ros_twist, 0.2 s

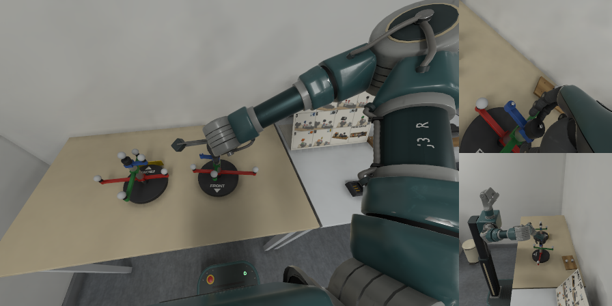R 473 -7 184, -1 1 -100, 100 8 -1, 43, tips 15 18 124, 24 75 126, 6 75 125, -10 40 66, -21 39 60. Base. Head -8 52. Camera 128 -13 633, 61 -8 -79, -14 -99 0

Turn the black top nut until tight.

twist: {linear: {x: 0.000, y: 0.000, z: 0.000}, angular: {x: 0.00, y: 0.00, z: 0.00}}
gripper: {position: 0.042}
thumb: {thumb_x: 0.000, thumb_y: 0.000, thumb_z: 0.000}
index: {index_x: 0.000, index_y: 0.000, index_z: 0.000}
middle: {middle_x: 0.000, middle_y: 0.000, middle_z: 0.000}
ring: {ring_x: 0.000, ring_y: 0.000, ring_z: 0.000}
little: {little_x: 0.000, little_y: 0.000, little_z: 0.000}
cmd_vel: {linear: {x: 0.000, y: 0.000}, angular: {z: 0.00}}
head: {pan: 0.00, tilt: 0.00}
